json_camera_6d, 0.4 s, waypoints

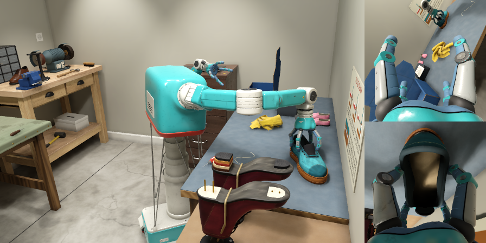R 515 104 1295, 5 98 18, 70 9 -71, 96, tips 0 -57 124, 54 0 123, 0 53 123, -53 0 123. L 246 -291 1880, 59 40 -70, -80 36 -47, 126, tips 0 73 123, 73 0 123, 0 -73 123, -73 0 123. Base. Camera 668, -6 -93 -36
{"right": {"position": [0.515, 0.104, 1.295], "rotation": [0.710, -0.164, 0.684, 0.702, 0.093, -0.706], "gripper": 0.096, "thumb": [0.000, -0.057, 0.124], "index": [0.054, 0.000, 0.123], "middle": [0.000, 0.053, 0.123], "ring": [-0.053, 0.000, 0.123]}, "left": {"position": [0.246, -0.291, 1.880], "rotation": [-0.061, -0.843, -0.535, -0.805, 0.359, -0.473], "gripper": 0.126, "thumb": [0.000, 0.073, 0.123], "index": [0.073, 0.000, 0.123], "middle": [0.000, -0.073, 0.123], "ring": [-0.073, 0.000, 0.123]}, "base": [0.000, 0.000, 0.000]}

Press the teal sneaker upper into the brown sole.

{"right": {"position": [0.513, 0.085, 1.289], "rotation": [0.711, -0.163, 0.684, 0.701, 0.092, -0.707], "gripper": 0.081, "thumb": [0.000, -0.026, 0.121], "index": [0.005, -0.006, 0.109], "middle": [0.000, 0.005, 0.109], "ring": [-0.005, 0.000, 0.109]}, "left": {"position": [0.245, -0.291, 1.880], "rotation": [-0.061, -0.843, -0.535, -0.805, 0.358, -0.474], "gripper": 0.126, "thumb": [0.000, 0.073, 0.123], "index": [0.073, 0.000, 0.123], "middle": [0.000, -0.073, 0.123], "ring": [-0.073, 0.000, 0.123]}, "base": [0.000, 0.000, 0.000]}
